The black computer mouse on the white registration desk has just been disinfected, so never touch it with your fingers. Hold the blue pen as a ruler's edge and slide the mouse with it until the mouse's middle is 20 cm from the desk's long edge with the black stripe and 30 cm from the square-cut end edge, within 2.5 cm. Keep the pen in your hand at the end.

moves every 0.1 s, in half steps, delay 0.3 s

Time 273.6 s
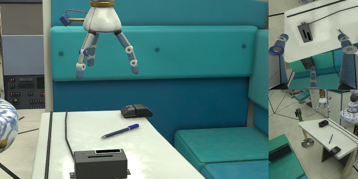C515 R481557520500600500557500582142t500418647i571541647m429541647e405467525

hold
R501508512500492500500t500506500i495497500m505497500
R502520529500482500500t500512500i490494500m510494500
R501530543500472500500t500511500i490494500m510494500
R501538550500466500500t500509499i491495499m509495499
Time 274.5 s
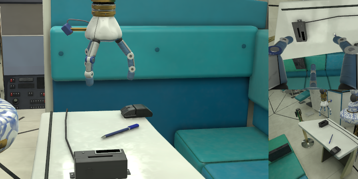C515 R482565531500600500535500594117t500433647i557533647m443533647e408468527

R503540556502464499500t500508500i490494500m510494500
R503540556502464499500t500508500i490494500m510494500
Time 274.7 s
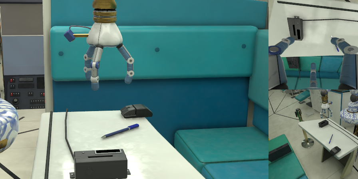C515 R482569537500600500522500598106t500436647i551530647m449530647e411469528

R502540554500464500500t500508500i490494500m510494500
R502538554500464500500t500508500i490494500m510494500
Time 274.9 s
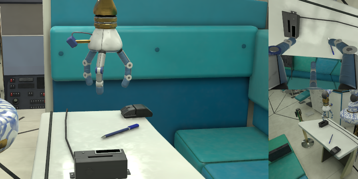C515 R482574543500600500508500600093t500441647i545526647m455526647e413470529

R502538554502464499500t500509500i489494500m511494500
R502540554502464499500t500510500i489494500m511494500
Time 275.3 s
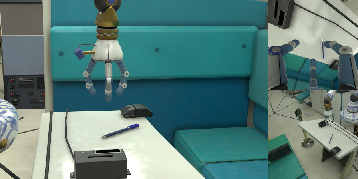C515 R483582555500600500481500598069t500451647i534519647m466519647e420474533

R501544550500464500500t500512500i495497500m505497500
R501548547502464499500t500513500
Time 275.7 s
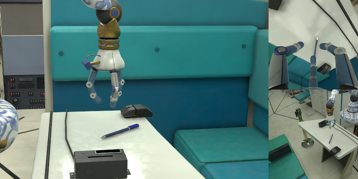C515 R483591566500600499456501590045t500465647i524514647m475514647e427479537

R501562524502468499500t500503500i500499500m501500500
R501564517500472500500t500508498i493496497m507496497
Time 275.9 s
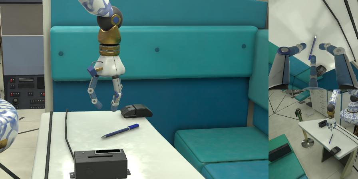C515 R483597571500600500444500583037t500472647i522513647m478513647e431482539

R500556510500480500500t500495503i510506505m490506505e526530517
R498544504t500498502
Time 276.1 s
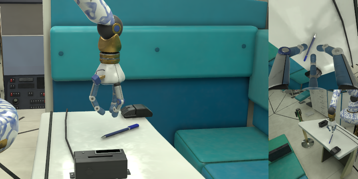C515 R484604574500600500434500575017t500478644i512506642m489507642e435486540

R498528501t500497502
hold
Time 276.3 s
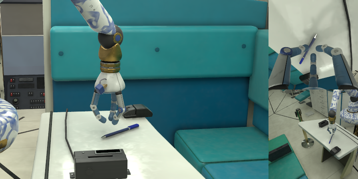C515 R484611575499600500428500569021t500478645i514508644m486508644e438490542

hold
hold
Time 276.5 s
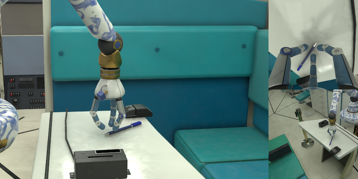C515 R484614575500600500427500569032t500475647i520512647m480512647e439492543

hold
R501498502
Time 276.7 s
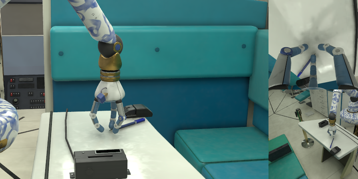C515 R484614575500600500428500569034t500475647i521512647m479512647e439492543

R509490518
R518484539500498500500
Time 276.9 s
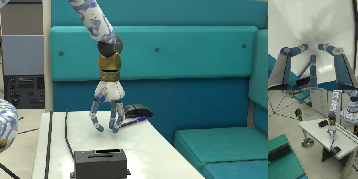C515 R484614575500600500428500569034t500475647i521512647m479512647e439492543

R528490562
R534500570500498500500
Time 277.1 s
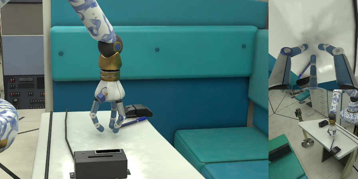C515 R484613577500600500428500569034t500475647i521512647m479512647e439492544

R527510557
R516516536502498499500
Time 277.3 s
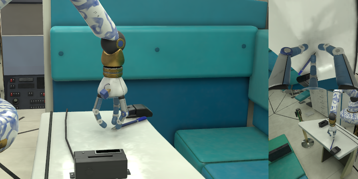C515 R487612583500600500427500568034t500475647i521512647m479512647e440494547

R507510515
hold
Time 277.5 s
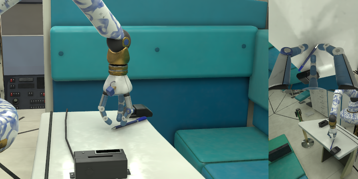C515 R491613590499600499427500568034t500475647i521512647m479512647e442498550

R500500500
hold
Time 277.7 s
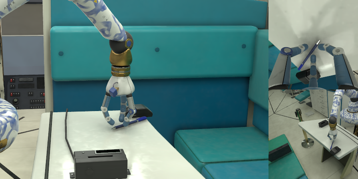C515 R491615592500600500426500567034t500475647i521512647m479512647e443500551

R500498503
R500490510500502500500
R499484518
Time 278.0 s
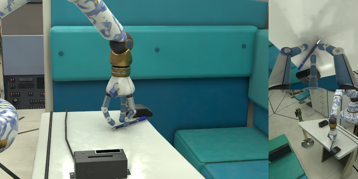C515 R491615592500600500426500567034t500475647i521512647m479512647e443500551

R498496517500502500500
R499512511500502500500
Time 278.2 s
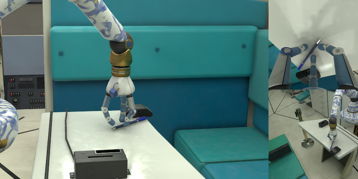C515 R491614593500600500427500568034t500475647i521512647m479512647e443500552

R501514504
hold
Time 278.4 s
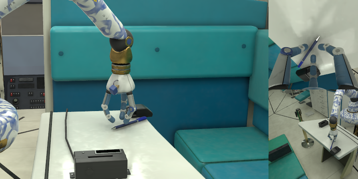C515 R491613595500600500427500568034t500475647i521512647m479512647e443500553

hold
hold
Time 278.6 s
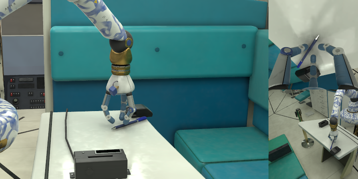C515 R491615595500600500427500569034t500475647i521512647m479512647e443501553

R500502500
R500506497
R502508496
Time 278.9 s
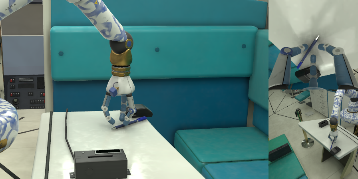C515 R491615595500600500427500569034t500475647i521512647m479512647e443501554

R500510497
R499510498
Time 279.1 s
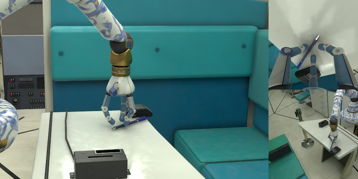C515 R491615595500600500427500569034t500475647i521512647m479512647e444502554

R499512498
R500512500
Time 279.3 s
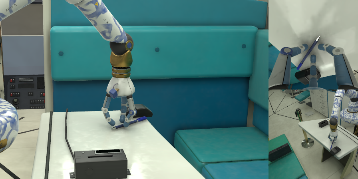C515 R492616595500600500427500569034t500475647i521512647m479512647e444502554

R500500500m499500500
hold
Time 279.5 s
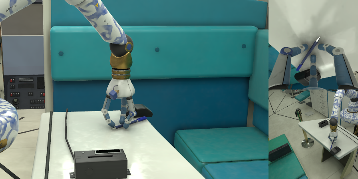C515 R491618595500600500427500569034t500475647i521512647m479512647e444503554

hold
hold
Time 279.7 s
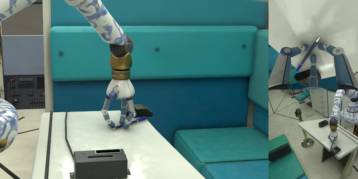C515 R491618595500600500427500569034t500475647i521512647m479512647e444503554

hold
hold
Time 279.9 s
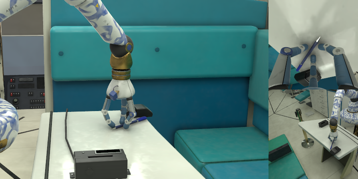C515 R491618595500600500427500569034t500475647i521512647m478512647e444503554

Rt500501500i499499500m501500500
Rt500505500i495497500m504498500
hold
Rt500505500i495497500m504497500
Rt500505500i495497500m504497500
Rt500505500i495497500m504497500
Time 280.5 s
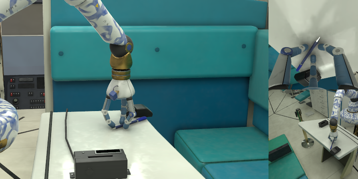C515 R491618595500600500427500569029t500478647i519511647m480512647e444503554

Rt500505500i495497500m505498500
Rt500505500i495497500m505498500
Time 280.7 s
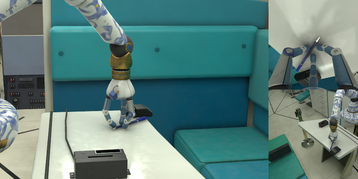C515 R491618595500600500427500569024t500481647i517509647m482510647e444503554

Rt500500499i499500500m505497500
Ri500500499m505496499
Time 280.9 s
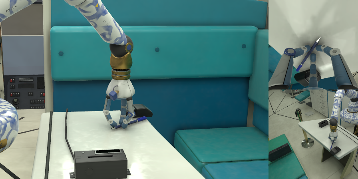C515 R491617595500600500427500569018t500483647i514508647m485509647e444503554

Rm506496499
Rm503497499
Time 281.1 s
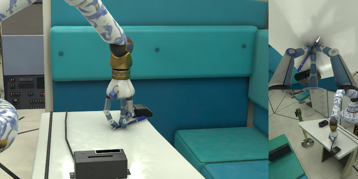C515 R491617595500600500427500569015t500484648i513508648m487509647e444503554

Rt500507498i492495497m505496497
Rt500513495i485491492m512492492
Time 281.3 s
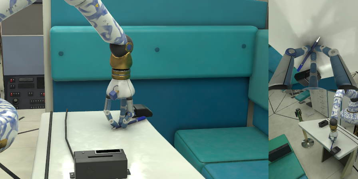C515 R491617595500600500427500569015t500483647i513508647m489507647e444503554

Rt500518491i479488487m518489487
R500484500i486489490m515488488
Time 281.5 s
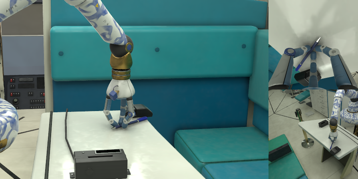C515 R491617595500600500427500569014t500482647i513508647m491506647e444503554

R500462500t500518490m514488489
R498436507500504500500t500517491
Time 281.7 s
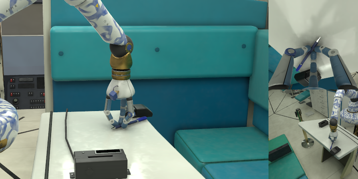C515 R491618595500600500427500569006t500484647i507506645m494506645e444503554

R495418517500508500500i489489492m513487490
R490426539500518500500
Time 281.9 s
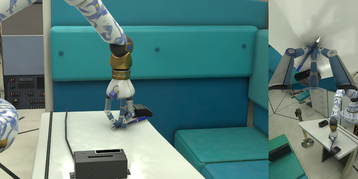C515 R492615595500600500427500569005t500485646i506506644m494506645e443501553

R484444564500528500500
R477468584498534501500i489488492m512486490
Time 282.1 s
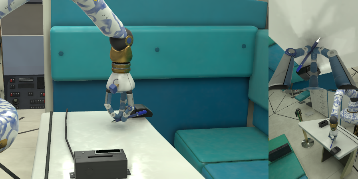C515 R491608596500600500429500570005t500485646i506506644m494506645e440497552

R476488593498534501500
R476500595500534500500i490487491
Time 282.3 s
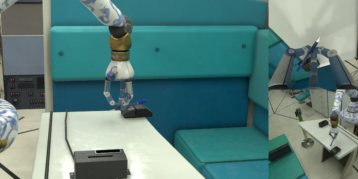C515 R490600601501600500434500576005t500485646i506506644m494505645e438495555

R474506594500534500500
R475516585500534500500m511485490
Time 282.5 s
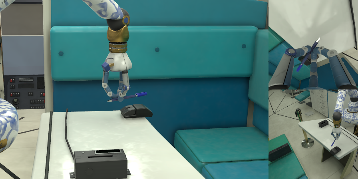C515 R487597610500600500445500583005t500484646i506505644m494505645e436497562

R479528577502532499500
R486534554502522499500
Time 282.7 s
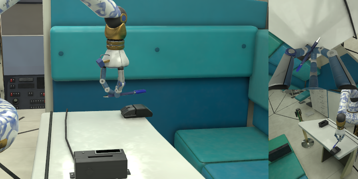C515 R485598620500600500456500590005t500484646i506505645m494505645e435501568

R494532525502512499500i491487492
R498522507
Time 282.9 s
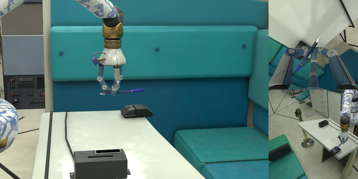C515 R482600629500600499467501595005t500484646i506505644m494505645e434506574

hold
Ri492487492m510485490
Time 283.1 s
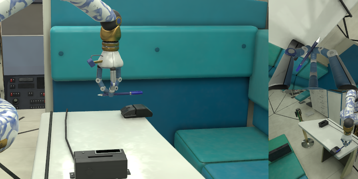C515 R481603634500600499474501597005t500484646i506505644m494505645e434509577

hold
hold
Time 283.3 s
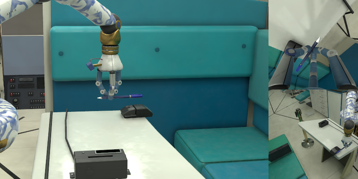C515 R481605635500600500475500597005t500484646i506505644m494505645e434510577

R500512500t500519490i493487493m509485491
R500530500
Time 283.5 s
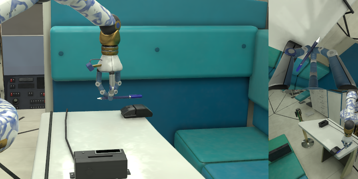C515 R481605635500600500475500597005t500484646i506505644m494504645e434510577

R500540497
R501538494
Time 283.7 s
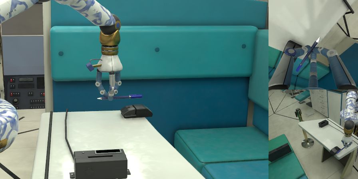C515 R481606635500600500475500597005t500484646i506505644m494504645e434510577

R503528488i494487493m508485491
R505518483
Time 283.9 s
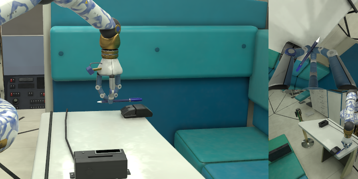C515 R481611635500600500475500597005t500484646i506505644m494504645e435512578

R506506482500504500500
R506500482500510500500i495486494
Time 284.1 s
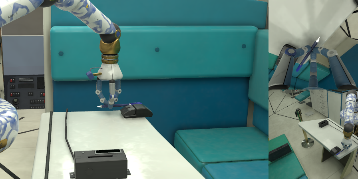C515 R481614634500600500475500597005t500484646i506505644m494504645e435514578

R510498484500520500500
R512500486500530500500
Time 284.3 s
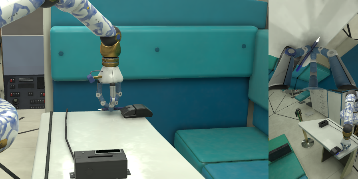C515 R482615632500600500476500597005t500484646i506505644m494504645e436513577

R512500486500534500500
R510500484500536500500
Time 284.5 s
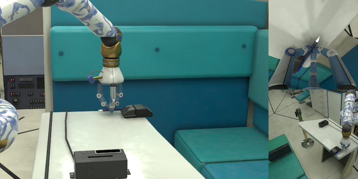C515 R483615630500600500483500598005t500484647i507504645m494504645e436513576

R510500480500536500500
R509500475500536500500
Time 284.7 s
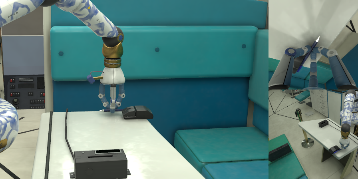C515 R484615629500600500495500600005t500484647i507504645m494504645e436512576

R504498469500536500500
R502498463500536500500
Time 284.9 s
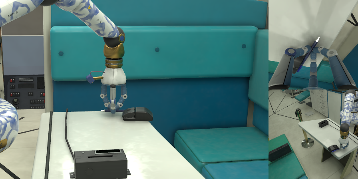C515 R485615627500600500509500600005t500484647i507504645m494504645e436512576

R495498455500534500500t499520489i495486494m508485492
R489498447498532501500e487466487
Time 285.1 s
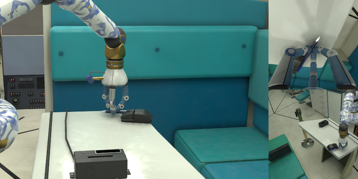C515 R486615624500600500522500597005t500484647i507504645m494504645e436510574

R483500442498528501500
R478500443500522500500
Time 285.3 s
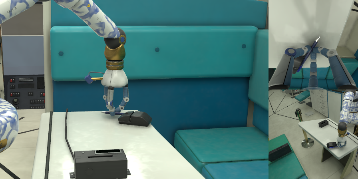C515 R485615619500600501535499594005t500484647i507504645m494504645e436507573

R476498443500516500500
R473498443498512501500
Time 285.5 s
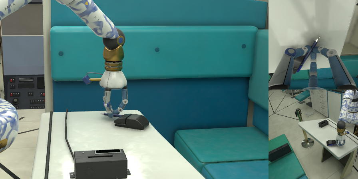C515 R484615613500600500545500590005t500484647i507504645m494504645e434503571

R469498448498508501500
R468498449498506501500
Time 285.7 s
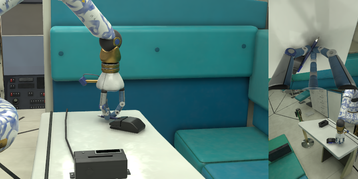C515 R481615607500600501550499586005t500484647i507504645m494504645e433499568

R466498448
R466500448498502501500
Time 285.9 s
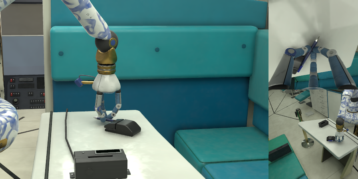C515 R478615601500600500553499585005t500484647i507504645m494504645e432495566

R467500452
R470500455
